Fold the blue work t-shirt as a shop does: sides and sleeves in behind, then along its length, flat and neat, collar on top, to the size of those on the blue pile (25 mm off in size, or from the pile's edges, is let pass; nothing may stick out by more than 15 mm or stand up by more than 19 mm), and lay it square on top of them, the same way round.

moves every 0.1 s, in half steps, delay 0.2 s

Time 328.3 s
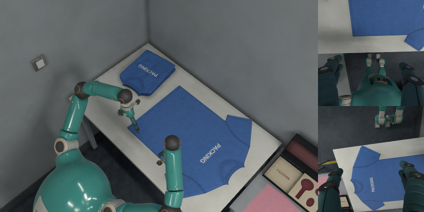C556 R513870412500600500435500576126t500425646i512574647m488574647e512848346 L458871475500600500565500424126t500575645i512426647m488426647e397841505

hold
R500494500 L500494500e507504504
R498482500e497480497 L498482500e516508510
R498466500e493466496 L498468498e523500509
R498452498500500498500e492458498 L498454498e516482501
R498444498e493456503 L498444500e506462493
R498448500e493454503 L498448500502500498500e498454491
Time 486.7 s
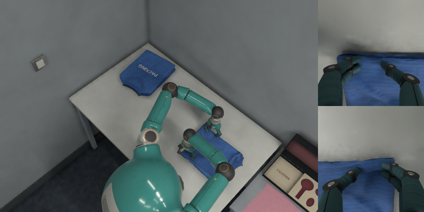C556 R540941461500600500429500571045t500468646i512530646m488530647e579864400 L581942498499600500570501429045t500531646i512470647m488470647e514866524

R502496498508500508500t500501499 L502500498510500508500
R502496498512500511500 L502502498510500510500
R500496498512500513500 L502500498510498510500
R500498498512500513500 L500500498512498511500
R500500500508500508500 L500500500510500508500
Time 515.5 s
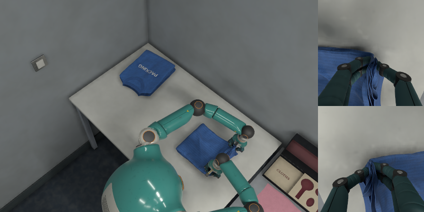C556 R573932428489599511430485570004t500489644i512510646m488510646e605864352 L610934469489599511569515430006t500515645i512493646m488492646e551866494

R487476512495500495500 L491476512493500494500
R487478514495500495500e487472530 L489478512495500495500
R487478514493500494500e487472530 L489478512493500494500
R487478514493500494500 L489478514493500494500
R485480513493500494500 L486480515495500495500
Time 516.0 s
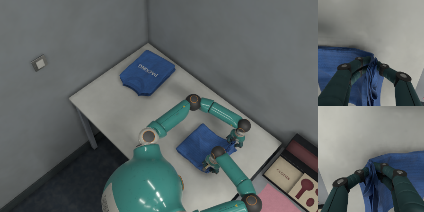C556 R570926431495600505430493571004t500489644i512510646m488510646e603857359 L608927472495600506570508429006t500515645i512493646m488492646e545862501

R486480515495500495500 L489478512495500495500
R487484512497500495500 L490484510495500497500
R490490510497500495500 L492490508497500497500
R494492507 L494492507
R497496503 L497496503498500500500
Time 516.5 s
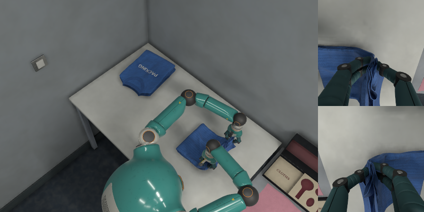C556 R566921434500600500430500571004t500489644i512510646m488510646e599853367 L605922475500600501570501429006t500515645i512493646m488492646e539860507

hold
hold
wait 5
R495496503498500500500 L498494502
R492488507498500498500 L495488505498500498500
R487480512497500497500 L492480508497500495500
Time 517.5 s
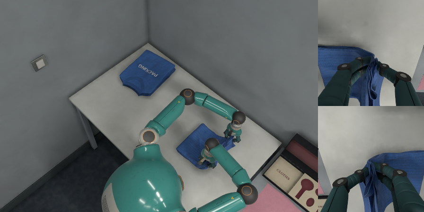C556 R566920435500600499430501571004t500489644i512510646m488510646e598852369 L604921476500600500570500429006t500515645i512493646m488492646e538860508

R484474515495500497500 L492474510495500497500
R482468517495500495500 L489468512495500497500
R482464519495500495500 L487464512495500495500
R482464519495500495500 L487462512493500494500
R482464517495500495500 L487462514493500494500
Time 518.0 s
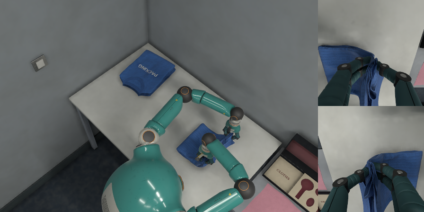C556 R562914438503600496430505571004t500489644i512510646m488510646e594848375 L602915478503600497570496429006t500515645i512493646m488492646e533858511

R482462515495500493500 L487464514495500495500
R484462515495500493500e470468524 L487462512495500495500
R487464514493500494500 L487462512493500494500
R489462512493502494500 L489462512493500494500
R490462510495500495500 L489462512495500495500
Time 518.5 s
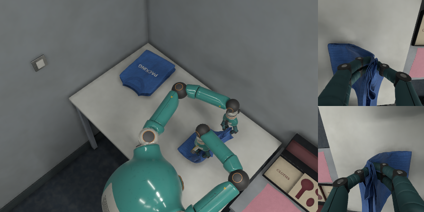C556 R557904443509599491430512570004t500488644i512509645m488510646e587841382 L599905481508599491570488429006t500515645i512494646m488492646e526854516

R492462507495500495500 L489462512495500495500e474482509
R495462503495500495500 L487462512493500494500
R497460503493498492500 L487460512493498492500
R497460503493496492500 L487460512493496492500
R498460502492494492500 L487458514492494492500
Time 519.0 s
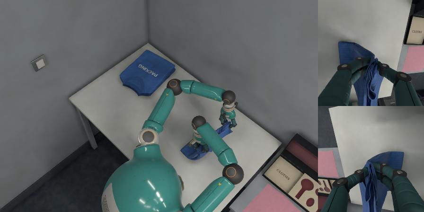C556 R555893445514598486431520570004t500488644i512509645m488510646e581835386 L596894484514598486569480430006t500515645i512494646m488492646e519850518

R500458500492492490500m500477489e472472508 L487458514492492492500
R500458500492492490500e472472508 L485456513492492490500
R498456500492494490500e472476508 L485456513492494492500
R498456502492494492500e472480508 L487458514492494492500
R500458502492492492500 L487460514493492492500
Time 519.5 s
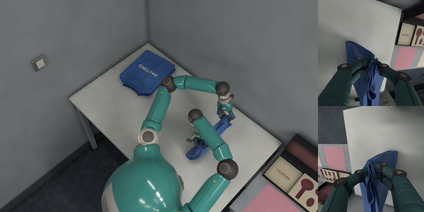C556 R555882445523595480429530564004t500488645i512509645m488510646e573829389 L592883488523595480571470436006t500516645i512494646m488492645e511848521

R500460502494492490500 L487458514494492490500
R500462502494492490500 L488460510492494490500
R500462502492494490500 L490464506492494492500
R500466500492494490500e466476505 L493468505492492492500
R500470500492492490500e466472499 L495470503492492490500
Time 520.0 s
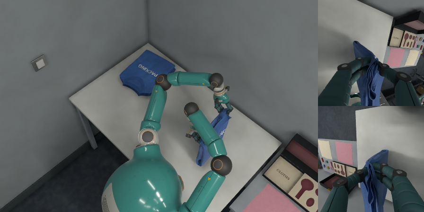C556 R555870445532592476428540556004t500488645i512509645m488510646e566824392 L589871491532591475572459443006t500516645i512494645m488492645e503846523

R502472498494488490500e473472494 L496472501494488490500
R507474495496486491500i500480490e484476488 L498474500495484493500
R515476489496484491500e494480482 L501474496495484493500
R519476486495484493500e501482478 L499476494496484491500
R525476481495484493500 L500476492496484491500
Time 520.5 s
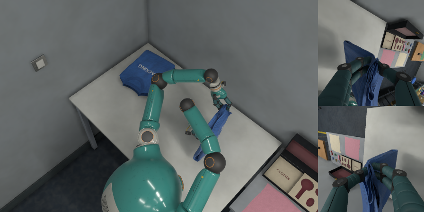C556 R556862445542587474427550547004t500488645i512508645m488509645e559817391 L588863492542587474573450454005t500516645i512494645m488493645e498844523

R529476478496484491500 L500476492496484491500
R534480477496484491500 L502480490497484493500
R536480475498484491500 L503478488496484491500
R537480471496484491500 L503480488496484491500
R537482471496484491500 L500482490495484493500
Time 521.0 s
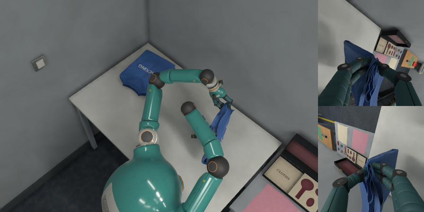C556 R564855440553582478425557533004t500488645i512508645m488509645e562813384 L588856489552582478575443467005t500516645i512494645m488493645e495843523

R539484472495484493500 L503484488496484491500
R539486472495484493500e522490458 L503486486496484491500
R539490474496484491500e517490459 L503490488496484491500
R536490475496484491500 L503492488497484493500
R533492479497486493500 L505492489497484493500
